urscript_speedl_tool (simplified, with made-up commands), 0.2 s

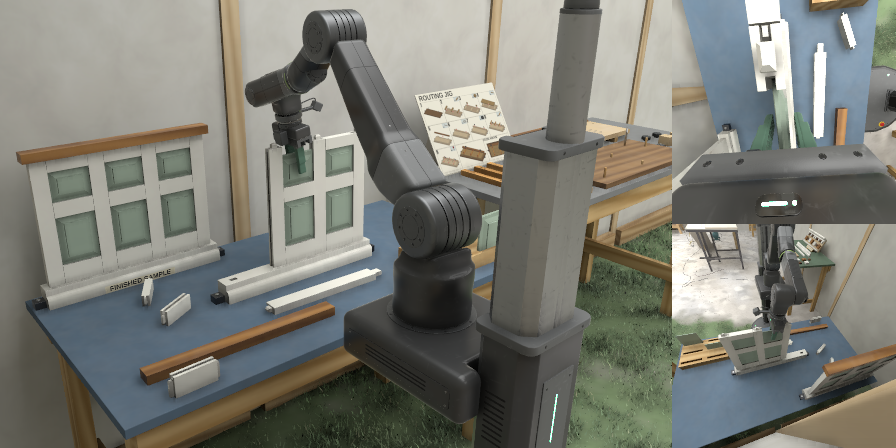R -103 505 1692, 13 99 10, 62 0 -78, 28. Base. Camera 821, 0 37 93, 100 0 0

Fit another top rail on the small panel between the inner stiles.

speedl(in_tool([0.013, 0.001, -0.078, 0.00, 0.00, 0.00]), a=5)
rq_move(190)
set_base([0.000, 0.000, 0.00])
